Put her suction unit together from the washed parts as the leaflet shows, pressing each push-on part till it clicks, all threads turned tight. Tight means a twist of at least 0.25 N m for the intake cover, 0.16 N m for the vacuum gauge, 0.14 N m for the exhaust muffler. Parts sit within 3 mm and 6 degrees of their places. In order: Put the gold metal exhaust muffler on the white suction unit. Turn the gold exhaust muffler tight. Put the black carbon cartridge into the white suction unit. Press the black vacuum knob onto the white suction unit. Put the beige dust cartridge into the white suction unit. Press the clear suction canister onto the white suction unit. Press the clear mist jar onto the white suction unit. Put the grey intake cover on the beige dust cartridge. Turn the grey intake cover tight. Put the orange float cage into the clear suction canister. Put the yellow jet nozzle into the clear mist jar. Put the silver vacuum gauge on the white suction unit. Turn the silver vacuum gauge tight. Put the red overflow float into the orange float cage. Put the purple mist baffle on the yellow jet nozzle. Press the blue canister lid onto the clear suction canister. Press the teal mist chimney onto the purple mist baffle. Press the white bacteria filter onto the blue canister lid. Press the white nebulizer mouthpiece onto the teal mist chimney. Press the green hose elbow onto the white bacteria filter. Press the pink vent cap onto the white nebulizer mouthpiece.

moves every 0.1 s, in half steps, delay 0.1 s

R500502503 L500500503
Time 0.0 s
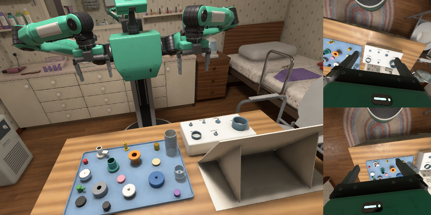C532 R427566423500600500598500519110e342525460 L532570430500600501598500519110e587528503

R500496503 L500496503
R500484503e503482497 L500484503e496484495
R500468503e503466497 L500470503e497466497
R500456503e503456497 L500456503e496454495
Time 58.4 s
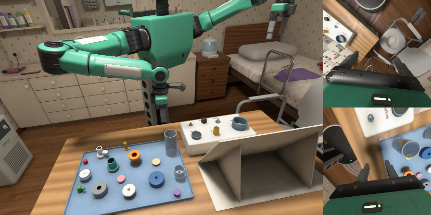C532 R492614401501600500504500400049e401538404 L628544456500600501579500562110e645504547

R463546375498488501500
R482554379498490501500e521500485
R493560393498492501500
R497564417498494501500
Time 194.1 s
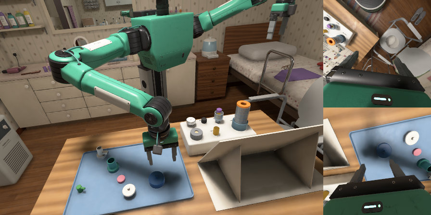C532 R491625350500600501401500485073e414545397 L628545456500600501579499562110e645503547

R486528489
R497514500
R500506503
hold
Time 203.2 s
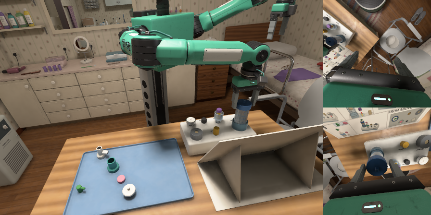C532 R580598399500600500401500485071e487534392 L629545456500600501579500562110e645503547

hold
R498494501
R498484501
R496462501
R489444499e491466502
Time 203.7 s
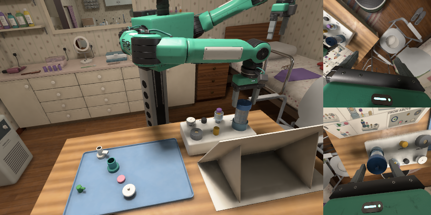C532 R580594399500600500401500485071e487532392 L629545456500600501579500562110e645503547

R460444491
R425458484500500500497
R392480474
R375498470500500500494
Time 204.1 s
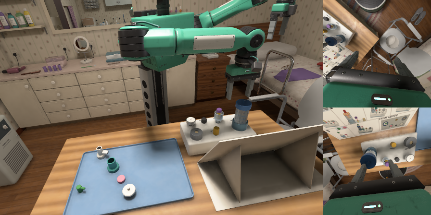C532 R566585396500600500401500485068e472527389 L629545456500600501579500562110e645503547

R367514469
R365522470501500502492
R368528470e374512507
R370532469500500500494
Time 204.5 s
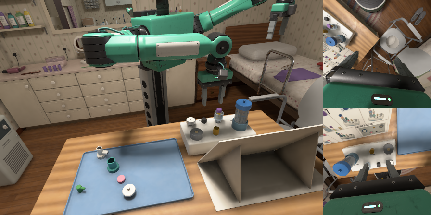C532 R538589389500600500401500486054e444530389 L629545456500600501579500562110e645503547

R371534471
R368536470
R369538472
R372540472
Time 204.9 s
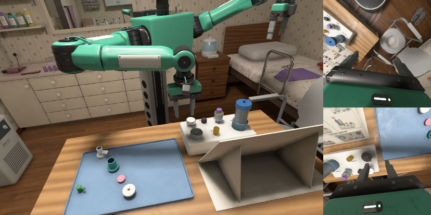C532 R510596382501600500401501486048e417536395 L628545456500600501579500562110e645503547

R375540473
R375542473
R374544471500500503500
R374546471
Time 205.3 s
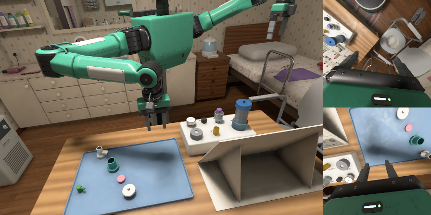C532 R484605375501600500401501486048e396541407 L628545456500600501579500562110e645503547

R376548471
R379550474
R382550475
R390550476
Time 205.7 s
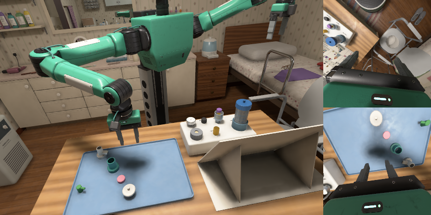C532 R457616368500600500401500485048e382544421 L628545456500600501579499562110e645503547

R410546480
R433540487
R464532493
R486522499
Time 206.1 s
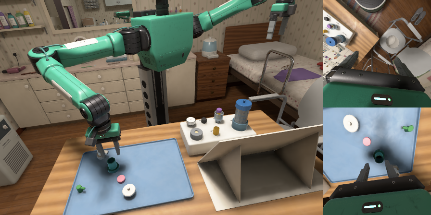C532 R442625364500600500401500486048e377544426 L628545456500600501579499562110e645503547

R498510501
hold
hold
hold
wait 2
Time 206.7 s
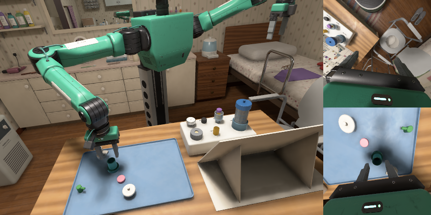C532 R442626364500600500401500486048e377544426 L628545456500600501579499562110e645503547

hold
R503500503
R505500503
hold
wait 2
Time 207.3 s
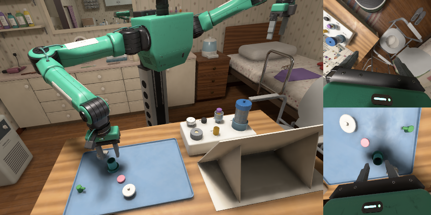C532 R443626364500600500401500486048e377544426 L628545456500600501579499562110e645503547

R500506503
R498512501
R498524501
R500534500
R500536500
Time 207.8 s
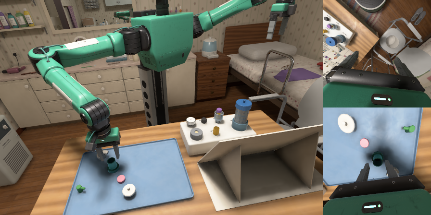C532 R443630364500600500401500485048e378545424 L628545456500600501579499562110e645503547

R501532502
R501524504
R500516503
hold
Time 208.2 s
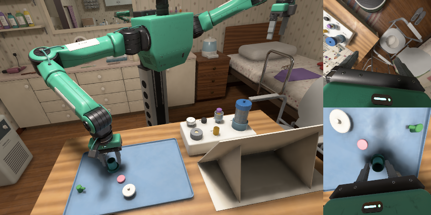C532 R443636364500600500401500486048e380545423 L628545456500600501579499562110e645503547

R500502503
hold
R500500503500500500472
hold
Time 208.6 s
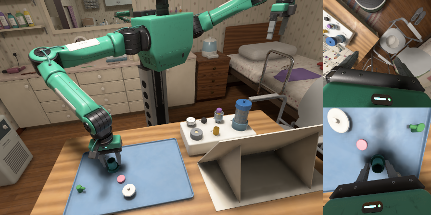C532 R443636364500600500401500486044e380545423 L628545456500600501579499562110e645503547

hold
hold
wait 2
R500494503
R503484503
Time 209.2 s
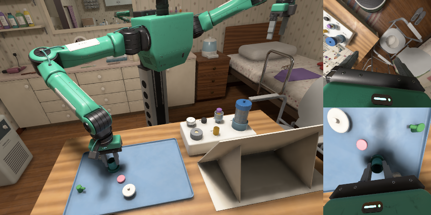C532 R443636364500600500401500486031e380545423 L628545456500600501579499562110e645503547

R513468507
R531454513
R561444525
R589442536
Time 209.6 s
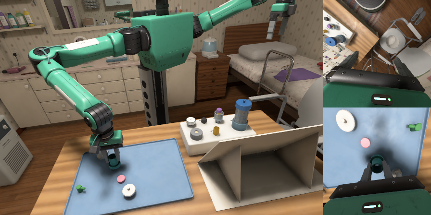C532 R447628366500600500401500486031e380545423 L628545456500600501579499562110e645503547

R605446541
R612452543
R615456546
R615460546e565494440
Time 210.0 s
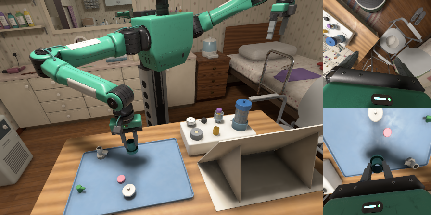C532 R470617374500600500401500485031e389545413 L629545456500600501579499562110e645503547

R617462547e575490437
R617464547e583490438 Le499498498
R617464547e592492439
R617466547e598488444
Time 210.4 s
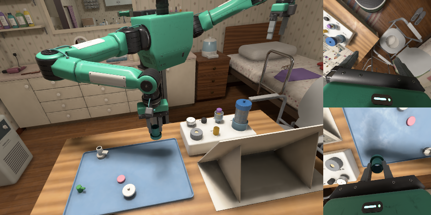C532 R494609384500600500401500486031e406543401 L628545456500600501579499562110e645503547

R619468548e608486446
R619470548e610486452
R619470548e621486459
R617472547e620484467
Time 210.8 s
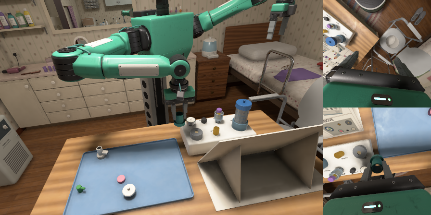C532 R520602394499600500401499486031e430540390 L629545456500600501579499562110e645503547

R617476547e625482476
R616478548
R610480544
R598488539
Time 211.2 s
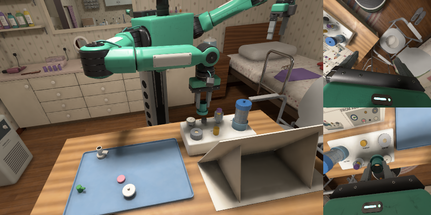C532 R545596404499600500401499485031e456537387 L629545456500600501579500562110e644503547

R575500532
R550508524
R524514511
R507516502
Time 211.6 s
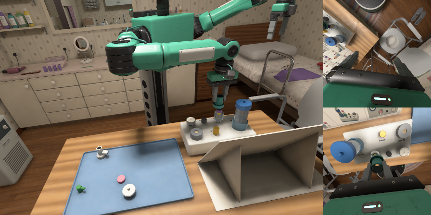C532 R560596410499600500401499485031e469538388 L629545456500600501579500562110e644503547

hold
hold
hold
R497502503
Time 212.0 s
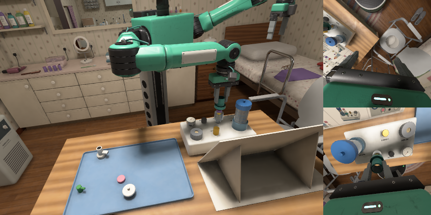C532 R560598410500600500401500485031e470538388 L629545456500600501579500562110e644503547

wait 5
R497502500
hold
R496502501
hold
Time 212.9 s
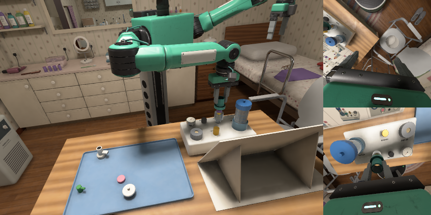C532 R560598410500600500401500485031e469539388 L629545456500600501579500562110e644503547

hold
R500506503
R500512503
R498518501
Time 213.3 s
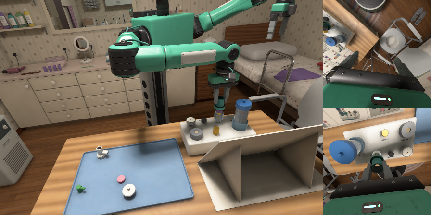C532 R560599410500600500401500485031e469539388 L629545456500600501579500562110e644503547

R498522501
R498524501
R498524501
R498522501
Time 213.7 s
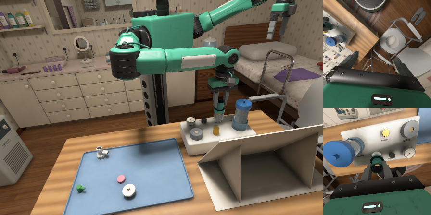C532 R560604410500600500401500485031e469542388 L629545456500600501579500562110e644503547

R497524503
R497524503
R497524503
R497520503
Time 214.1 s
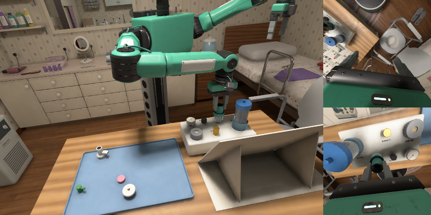C532 R560607410500600500401500486031e470543388 L629545456500600501579500562110e644503547

R497526503
R497526503
hold
hold
R495514504
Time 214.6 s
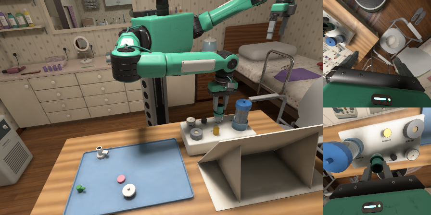C532 R560607410500600499401500485031e470544388 L629545456500600501579500562110e644503547

R495506504
R495500504
R495494504
hold
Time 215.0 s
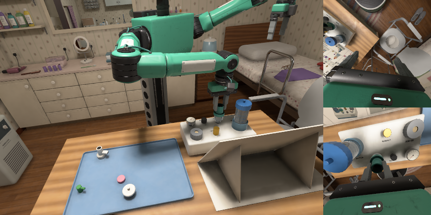C532 R560607410500600500401500485031e469544388 L629545456500600501579500562110e644503547

hold
R497500503500500500500
hold
hold
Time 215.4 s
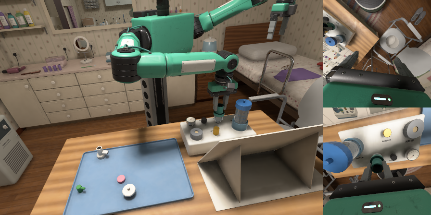C532 R560607410500600500401500485031e469544388 L629544456500600501579500562110e644503547

hold
R498502501
hold
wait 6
R498502501500500500513
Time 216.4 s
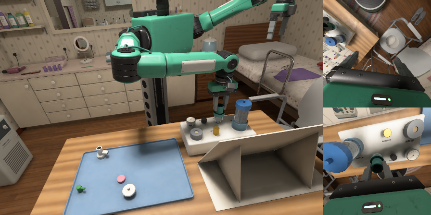C532 R560607410500600500401500485031e470544388 L629545456500600501579500562110e644503547

hold
hold
R498500501
hold
R497490503
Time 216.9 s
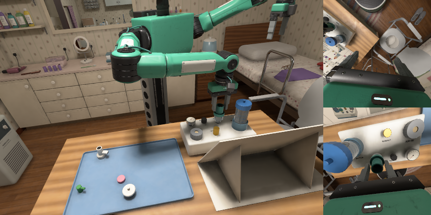C532 R560607410500600500401500485044e470544388 L629545456500600501579500562110e644503547

R495478504
R492460499
R482446491
R456450471
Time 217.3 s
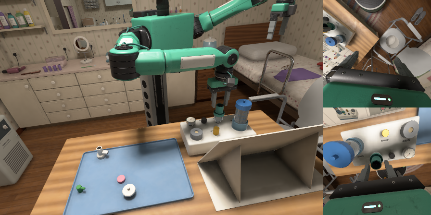C532 R558599409500600500401500485044e467540388 L629545456500600501579500562110e644503547

R426464447500502500504
R402486430
R390504422500500500507
R386518420e385506513
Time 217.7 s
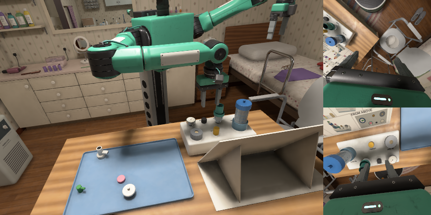C532 R540595395500600500401500486055e446539388 L629545456500600501579500562110e644503547

R387526421500500500504e397506519
R390530424e401510524
R392532423
R390538422
